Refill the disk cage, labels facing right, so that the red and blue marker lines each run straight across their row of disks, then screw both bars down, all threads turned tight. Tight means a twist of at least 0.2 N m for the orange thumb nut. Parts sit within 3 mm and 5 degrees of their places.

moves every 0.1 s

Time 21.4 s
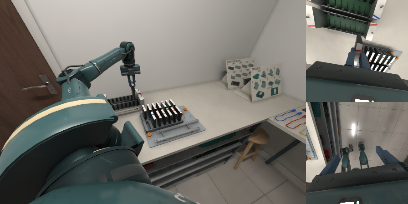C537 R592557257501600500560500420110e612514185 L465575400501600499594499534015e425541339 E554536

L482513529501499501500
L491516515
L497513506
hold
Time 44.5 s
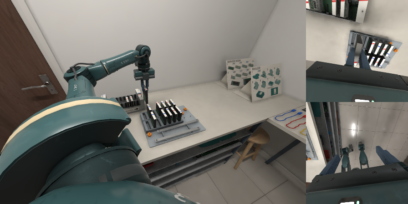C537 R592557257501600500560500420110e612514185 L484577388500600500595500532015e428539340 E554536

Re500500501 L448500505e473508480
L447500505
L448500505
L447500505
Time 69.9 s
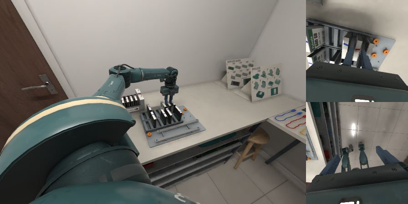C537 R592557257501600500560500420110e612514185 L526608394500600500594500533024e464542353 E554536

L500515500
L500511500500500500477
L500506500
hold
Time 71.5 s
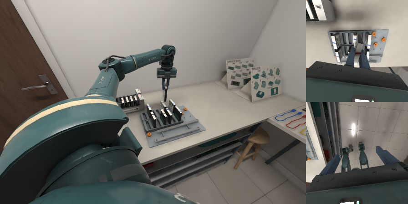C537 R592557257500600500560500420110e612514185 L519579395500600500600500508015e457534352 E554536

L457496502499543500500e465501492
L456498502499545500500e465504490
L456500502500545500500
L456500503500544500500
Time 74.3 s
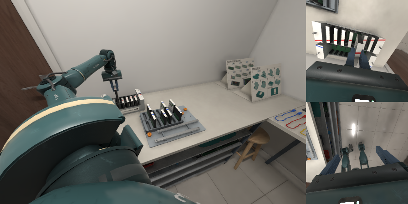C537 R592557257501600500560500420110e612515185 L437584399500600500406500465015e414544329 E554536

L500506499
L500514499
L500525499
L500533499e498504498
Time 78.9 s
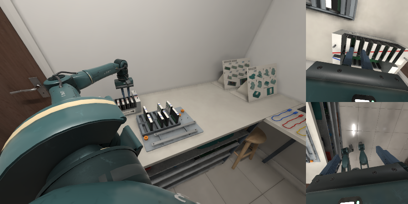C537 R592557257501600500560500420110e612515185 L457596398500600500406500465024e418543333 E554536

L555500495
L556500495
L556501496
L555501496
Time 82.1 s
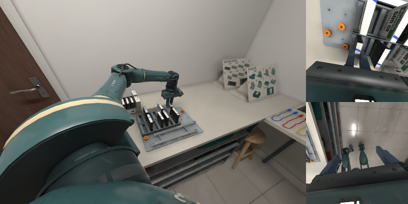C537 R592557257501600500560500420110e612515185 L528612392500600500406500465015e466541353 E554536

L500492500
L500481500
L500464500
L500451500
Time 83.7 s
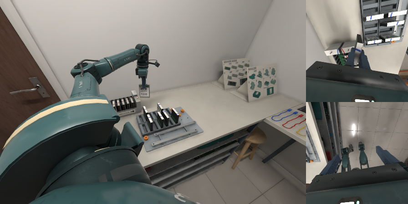C537 R592557257500600500560500420110e612515185 L482578400500600500506500400015e433537344 E554536

L444499509500456500500
L444500509500455500500
L445500509500455501500
L445500510500456501500
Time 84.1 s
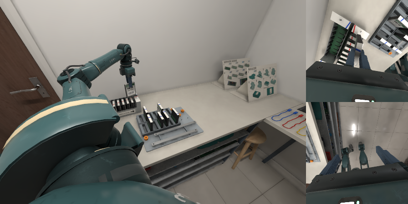C537 R592557257501600500560500420110e612515185 L458578404500600500568500426015e424541338 E554536

L444500510500456500500e492507493
L444500509500456500500e495506495
L444499509500455501500e499504497
L445500509500456501500
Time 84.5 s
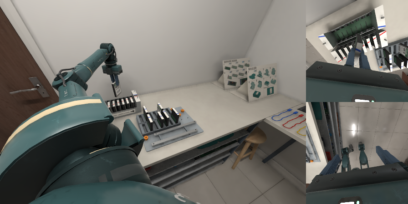C537 R592557257501600500560500420110e612515185 L433578408500600500599500485015e421543336 E554536

L450504509500459500500
L457509508500465501500
L472513505500478501500
L488514503501491501500
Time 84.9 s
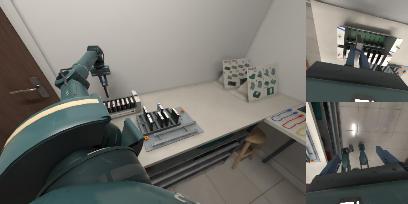C537 R592557257501600500560500420110e612515185 L415581410501600499594500533015e423542337 E554536

L498509502
L500503501500499500500
hold
hold
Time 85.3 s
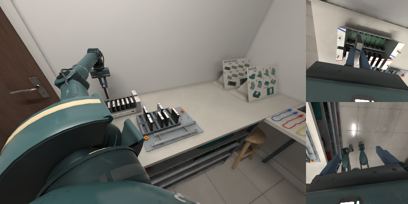C537 R592557257501600500560500420110e612515185 L414584411500600500593500538015e423542337 E554536

hold
hold
L501506500
L501514500500501501500
L500525500
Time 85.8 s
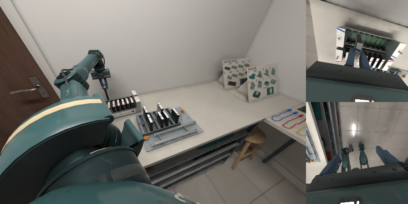C537 R592557257501600500560500420110e612515185 L414587411499600500593501537015e422542337 E554536

L501533500
L500534500
L500530500
L500528500501500500500
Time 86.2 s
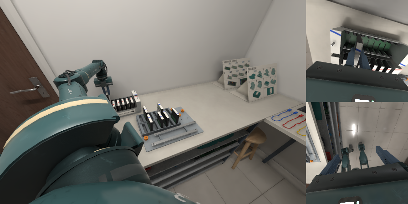C537 R592557257501600500560500420110e612515185 L414602411499600500593501537015e422544336 E554536

L500526500
L499521500
L500515500
L500507500
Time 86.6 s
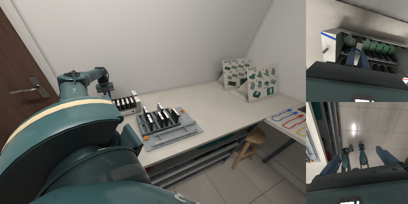C537 R592557257501600500560500420110e612515185 L414612411499600500593500537015e423544337 E554536

hold
hold
L500501500500500500510
L500501500500500500509
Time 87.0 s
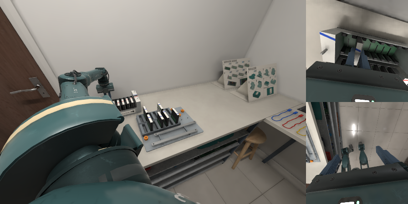C537 R592557257501600500560500420110e612515185 L414612411499600500593500537018e423544337 E554536

hold
hold
L500498500
L500491500
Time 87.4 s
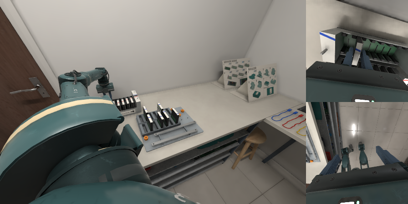C537 R592557257501600500560500420110e612515185 L414612411499600500593501536024e423544337 E554536

L500483500
L504473498
L511467496
L524473489e487508489
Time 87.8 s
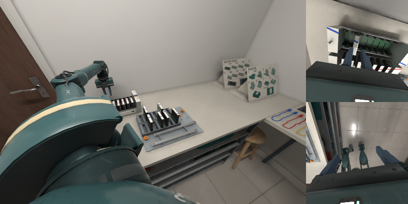C537 R592557257501600500560500420110e612515185 L417600410499600501593500536024e420544335 E554536

L539484483
L548494479
L551498477
L552500476
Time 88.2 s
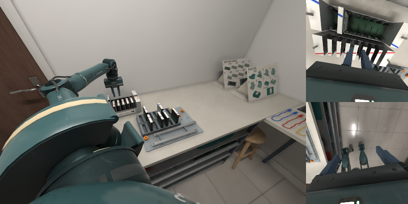C537 R592557257501600500560500420110e612515185 L438596401499600501593501537024e414547329 E554536

L553501476499501499500e500503500
L554501476
L553501477
L553501477
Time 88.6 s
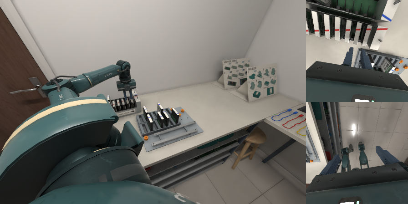C537 R592557257501600500560500420110e612515185 L461597391499600501593500536024e415547330 E554536

L552501477
L553501477
L552502477
L552503477
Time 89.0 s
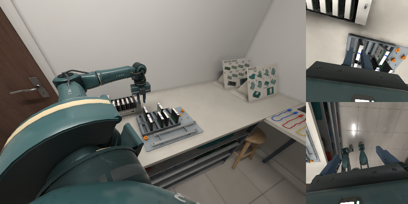C537 R592557257501600500560500420110e612515185 L484597381499600501593500536024e421543336 E554536

L551505478
L550507478
L551509477
L550510478e536488517
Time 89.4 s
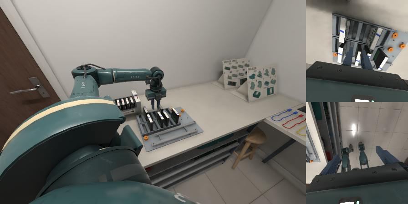C537 R592557257501600500560500420110e612515185 L506601371499600500593501536024e434539344 E554536

L546510480e535488515
L535507485
L522504490
L510502496
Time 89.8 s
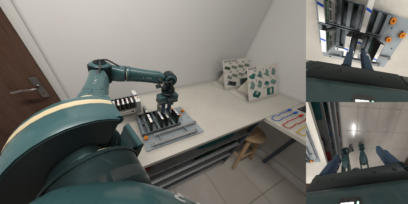C537 R592557257501600500560500420110e612515185 L519603365499600500593500536024e446535349 E554536

L503501499
hold
hold
L500504501500501500500
L500508502500502500500
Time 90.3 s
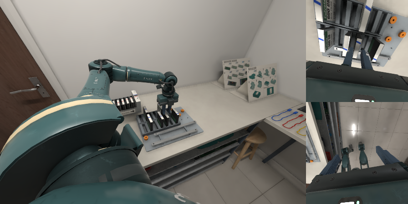C537 R592557257501600500560500420110e612515185 L520604365500600500594500535024e447536350 E554536

L499513501
L499517501
L500516500
L500510500
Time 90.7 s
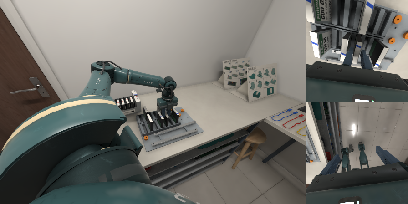C537 R592557257501600500560500420110e612515185 L520611366500600500594500534024e448537350 E554536

L500505500
hold
hold
L500500500500500499477
hold
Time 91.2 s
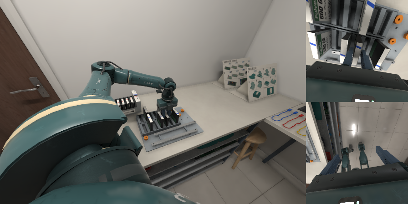C537 R592557257501600500560500420110e612515185 L520612366500600500594500534020e448537350 E554536

hold
hold
L500498500
L500492500
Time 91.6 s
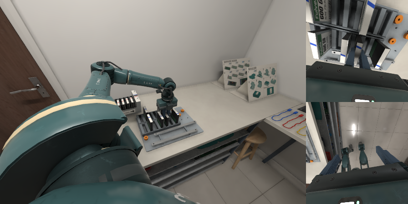C537 R592557257501600500560500420110e612515185 L520612366500600500594500534015e448537350 E554536

L501482500
L501467500
L500454500
L500447500
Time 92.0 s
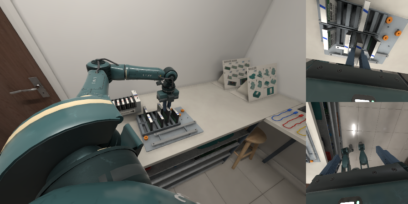C537 R592557257501600500560500420110e612514185 L520598366501600500594499534015e446535349 E554536

L499450500e498486498
L493458503e497491498
L485469506e490497496
L469481512
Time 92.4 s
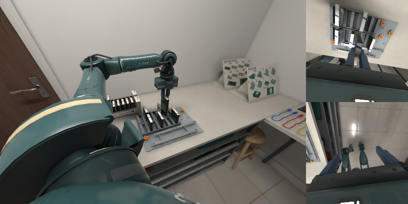C537 R592557257500600500560500420110e612515185 L516580367500600500594500534015e443532348 E554536

L457489517
L451496519
L450499519
L449501519499499501500
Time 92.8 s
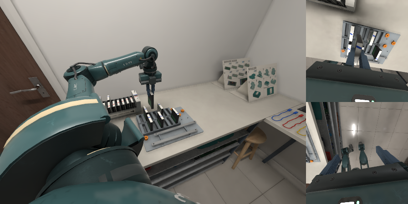C537 R592557257500600500560500420110e612515185 L496578375501600500594499534015e429539342 E554536

L449500520
L449500520
L450500519
L449500519
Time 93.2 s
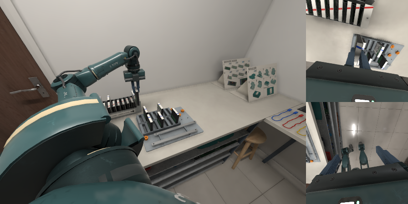C537 R592557257500600500560500420110e612515185 L471578384500600499594500535015e420545335 E554536

L449500520e488512488
L450500520
L450500520501499500500
L449499520
